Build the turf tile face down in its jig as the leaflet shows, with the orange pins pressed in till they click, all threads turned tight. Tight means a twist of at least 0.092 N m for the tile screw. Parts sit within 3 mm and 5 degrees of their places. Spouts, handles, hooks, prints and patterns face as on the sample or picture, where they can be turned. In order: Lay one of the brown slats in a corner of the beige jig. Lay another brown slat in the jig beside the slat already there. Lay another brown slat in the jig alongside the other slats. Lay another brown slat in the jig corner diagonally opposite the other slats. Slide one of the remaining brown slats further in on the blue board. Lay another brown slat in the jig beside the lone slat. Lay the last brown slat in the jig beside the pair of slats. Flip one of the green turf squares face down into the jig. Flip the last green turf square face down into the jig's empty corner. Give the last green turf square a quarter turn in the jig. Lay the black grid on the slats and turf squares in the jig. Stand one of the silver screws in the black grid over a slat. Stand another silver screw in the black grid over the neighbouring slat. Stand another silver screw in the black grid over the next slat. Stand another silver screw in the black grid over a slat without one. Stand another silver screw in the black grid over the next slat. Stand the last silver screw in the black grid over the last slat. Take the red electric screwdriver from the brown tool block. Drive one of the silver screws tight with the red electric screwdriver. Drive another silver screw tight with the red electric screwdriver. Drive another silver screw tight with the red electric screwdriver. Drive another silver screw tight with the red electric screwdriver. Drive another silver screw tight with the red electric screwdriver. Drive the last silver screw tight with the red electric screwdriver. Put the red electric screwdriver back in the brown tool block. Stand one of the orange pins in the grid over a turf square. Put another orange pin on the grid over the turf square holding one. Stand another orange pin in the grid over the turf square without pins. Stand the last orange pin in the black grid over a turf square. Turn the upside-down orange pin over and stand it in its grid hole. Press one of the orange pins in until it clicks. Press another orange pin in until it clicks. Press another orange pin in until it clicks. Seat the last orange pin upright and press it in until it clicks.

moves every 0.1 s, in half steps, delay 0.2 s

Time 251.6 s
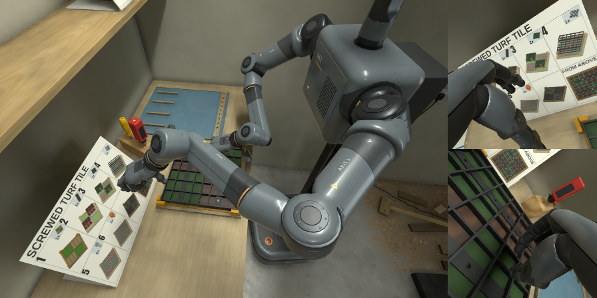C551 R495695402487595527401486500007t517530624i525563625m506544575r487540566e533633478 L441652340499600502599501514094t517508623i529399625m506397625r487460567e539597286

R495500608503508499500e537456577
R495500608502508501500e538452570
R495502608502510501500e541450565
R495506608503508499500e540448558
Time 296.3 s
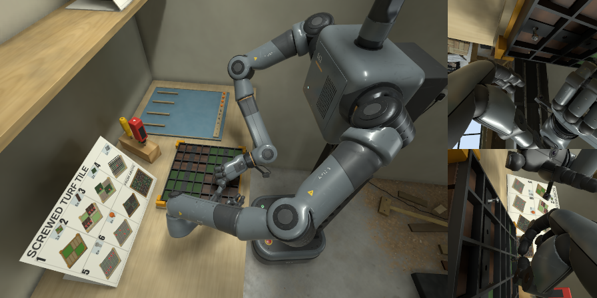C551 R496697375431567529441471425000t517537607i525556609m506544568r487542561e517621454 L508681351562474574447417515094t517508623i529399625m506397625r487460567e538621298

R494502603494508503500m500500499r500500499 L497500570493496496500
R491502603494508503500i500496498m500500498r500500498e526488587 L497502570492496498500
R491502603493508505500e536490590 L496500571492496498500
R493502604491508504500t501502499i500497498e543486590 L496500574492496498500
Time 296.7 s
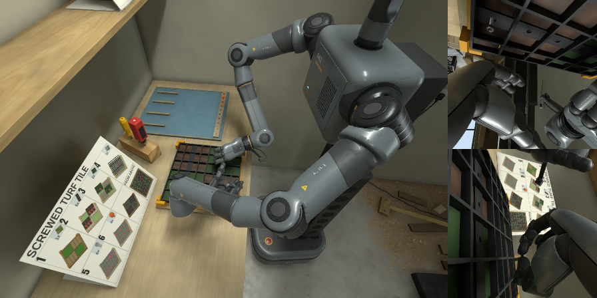C551 R494697400431566529437465431000t517537607i525556609m506544568r487542561e518617471 L508681369559477577444419518094t517508623i529399625m506397625r487460567e535622302

R493500604491506504500i500498499r500500501e544480583 L496500571493496496500
R493500604493506505500m500500501e552480581 L497500570493496496500
R493502604494508503500 L496500571492496498500
R492502602494508503500t501502500m500500502r500500501e548474560 L496500571492496498500
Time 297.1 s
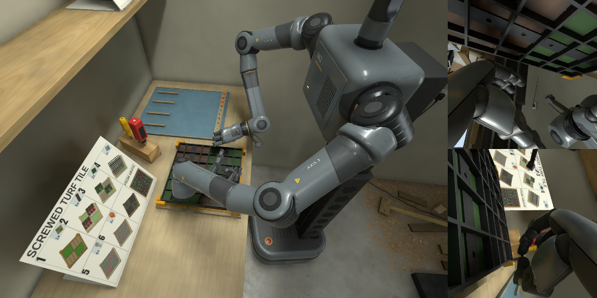C551 R493697423431567528434459437000t518537607i525556609m506544567r487542559e527613490 L507681385557480580442421521094t517508623i529399625m506397625r487460567e532623309

R493512588494506503500e545486547 L496500571493496496500
R495526569495504504500 L496500571493496496500e483498546
R498534540 L494500570492496498500
R498538515500502500500 L494500570490496497500
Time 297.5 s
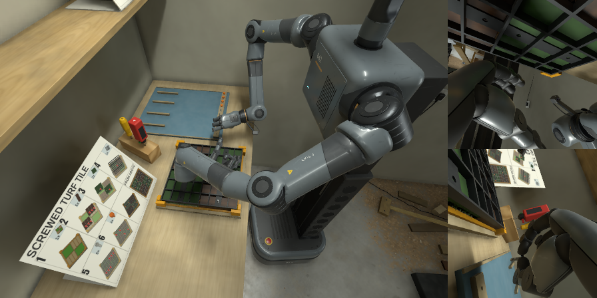C551 R491698444431567528432454442000t518537608i525556609m506544568r487542561e537609504 L506681400554483582439424524094t517508623i529399625m506397625r487460567e529625318

R499534502 L497500570493496496500
R501528498 L496500567493496496500
R501516498 L498500556494496499500
L498498543496496500500
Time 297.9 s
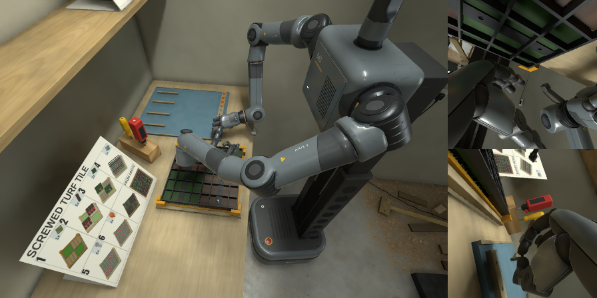C551 R491705449431566528432453444000t518537608i525556609m506544569r487542561e539613503 L505681414552486584437427527094t517508623i529399625m506397625r487460567e526625330

L500500521498498499500
hold
hold
R500500500
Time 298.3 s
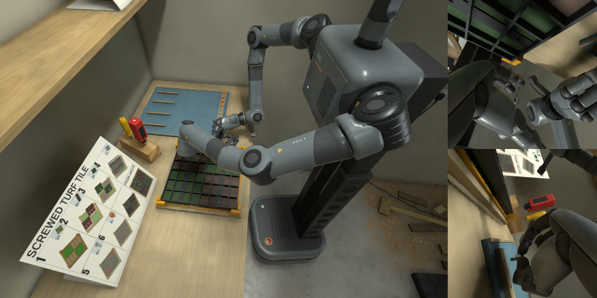C551 R491708449431566529432453444000t518537608i525556609m506544569r487542561e539614502 L504681425550489586435429528094t517508623i529399625m506397625r487460567e525625337

hold
hold
hold
L500498500
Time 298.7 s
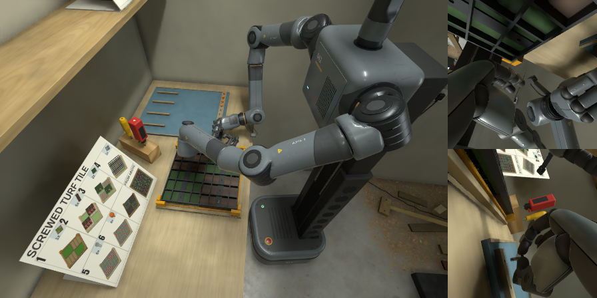C551 R491708449431566529432453444000t518537608i525556609m506544569r487542561e539614502 L504681425550489586435429528094t517508623i529399625m506397625r487460567e525625337

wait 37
R500502500
R502504501
R503506499
hold
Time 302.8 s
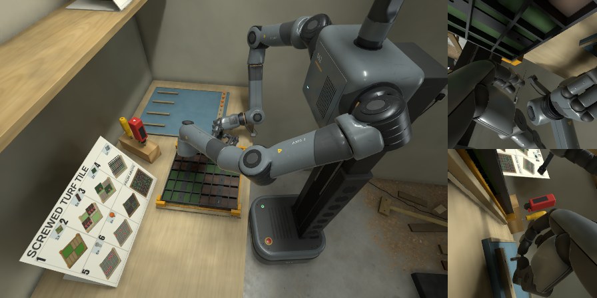C551 R491708449431566529432453444000t518537608i525556609m506544569r487542561e539614502 L504681425550489586435429528094t517508623i529399625m506397625r487460567e525625337

R501504498
R500506500
hold
hold
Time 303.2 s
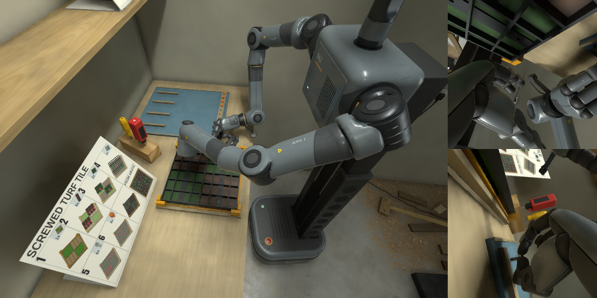C551 R492709449431566529432453444000t518537608i525556609m506544569r487542561e539615502 L504681425550489586435429528094t517508623i529399625m506397625r487460567e525625337

hold
R501498498
R501500498
R501502498
R503504499
R503504499
R501504498
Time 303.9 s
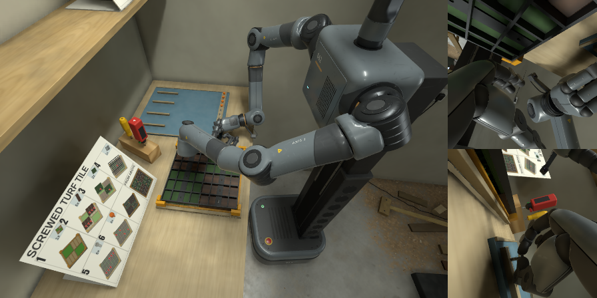C551 R492710449431566529432453444000t518537608i525556609m506544569r487542561e539616501 L504681425550489586435429528094t517508623i529399625m506397625r487460567e525625337

R500504500
hold
hold
R500500500
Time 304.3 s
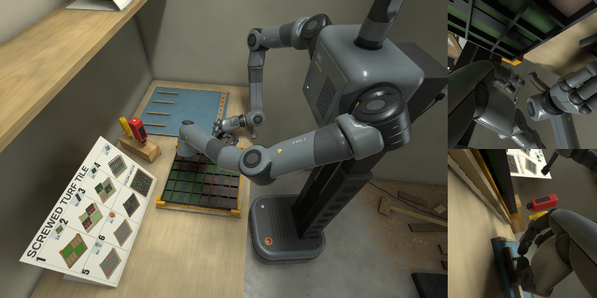C551 R492711449431566529432453444000t518537608i525556609m506544569r487542561e539617501 L504681425550489586435429528094t517508623i529399625m506397625r487460567e525625337

hold
hold
R500502500
hold
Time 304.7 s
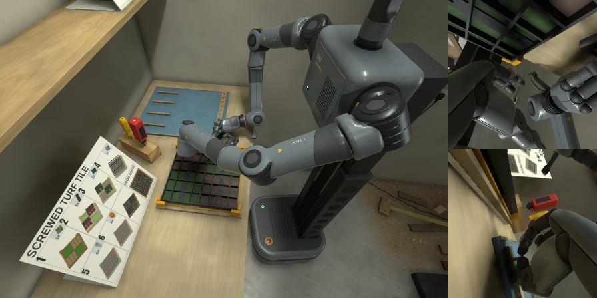C551 R492711449431566529432453444000t518537608i525556609m506544569r487542561e539617501 L504681425550489586435429528094t517508623i529399625m506397625r487460567e525625337

hold
hold
Rt500501499i500499499 L497500485497498501500
Rt500501500i500499500 L495500465496494500500
R501500498t500499500i500501500 L489500436493488500500e503490430
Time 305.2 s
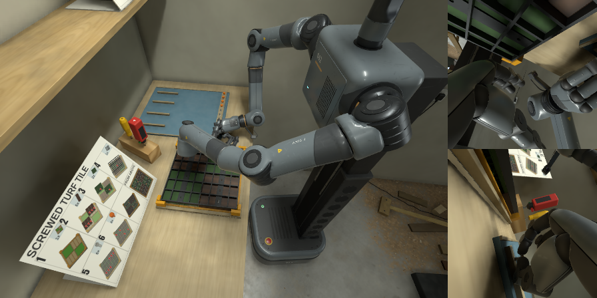C551 R492711449431566529432453444000t518537608i525556609m506544569r487542561e539617501 L504681425550489586435429528094t517508623i529399625m506397625r487460567e525625337

Rt500498500i500502500 L486500413489484498500e507484412
Rt500497500i500503500 L485500399488482500500e514480404
Rt500495500i500504500m500500501r500500501 L484500396488482500500
R500490500t500492500i501507500m500500503r500499503 L482500395487482499500
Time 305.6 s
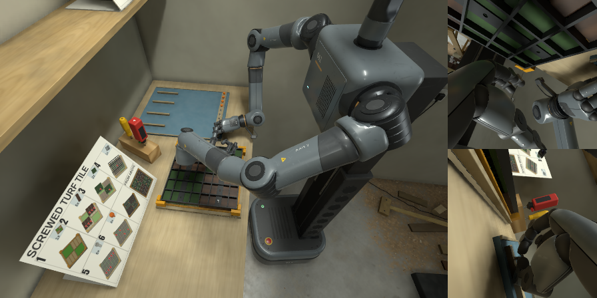C551 R492711449431566529432453444000t518537608i525557609m506544569r487542561e539617501 L502681416544493590434430527094t517508623i529399625m506397625r487460567e526623324

R502480501m500500505r500499504 L483500398487482499500
R499470502498500499500r500499504 L483498398487482499500
R500466500497504498500t499498500m500500503e500476512 L484498396488482500500
R499468497495512493500r500500502e498476511 L484498396488482500500
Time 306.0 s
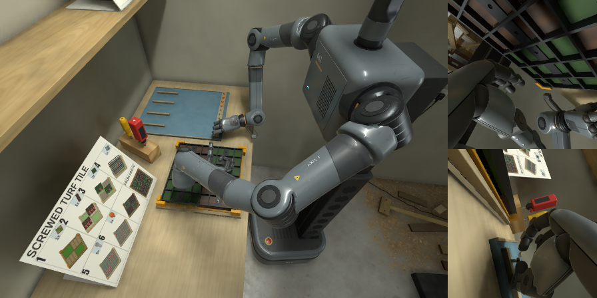C551 R492709449431566529432453444008t518529608i525563609m506544571r487541563e539615502 L497682391529503596429433523094t517508623i529399625m506397625r487460567e531618305

R499472497492520486500m500500501e501480510 L483500398487482499500
R497478498488526484500e504486509 L483500398487482499500
R498484499487528483500e503490506 L484500400487482499500
R500488500488528481500 L484500403489482498500
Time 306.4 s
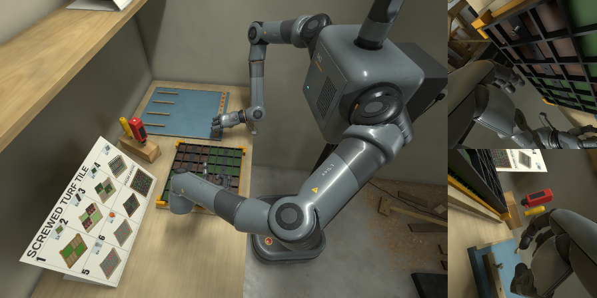C551 R492703449438571532425456451010t517527608i526565609m506544574r487540566e539610504 L493682368515512598426435520094t517508623i529399625m506397625r487460567e538612292

R498488499488526481500 L484500408489484498500
R499490497488526481500 L488500428491488499500
R498490499488528481500 L491500456493492500500
R497490501488528481500 L497500482497496501500e500490496
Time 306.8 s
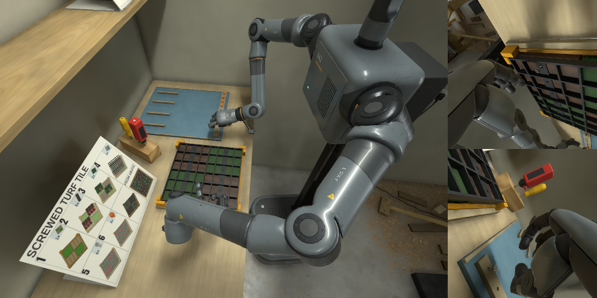C551 R492700449455582536411463473010t517527608i526565609m506544574r487541566e540609506 L489682347502521598423438515094t517508623i529399625m506397625r487460567e544607285

R497492501488528481500 L499498495
R497494501488528481500
R498494499489526482500e490492497
R498494499492520486500
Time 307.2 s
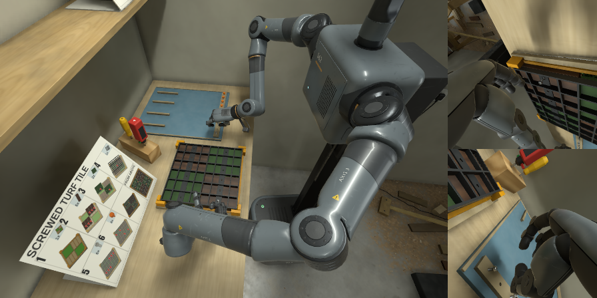C551 R492698449475590535403475495010t517527608i526565609m506544574r487541566e540608506 L487682341498524597423438514094t517508623i529399625m506397625r487460567e545605283

R498494499494514490500
R500496500496508495500
L501500503
hold
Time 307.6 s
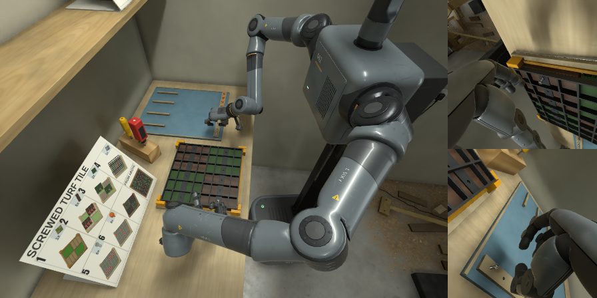C551 R492697448491594532402486512010t517527608i526565609m506544574r487541566e539606505 L487682341498524597423438514094t517508623i529399625m506397625r487460567e545605283

hold
hold
Rt500497504i500505506
Rt499487512i501517514
R500500500t500473515i503531515
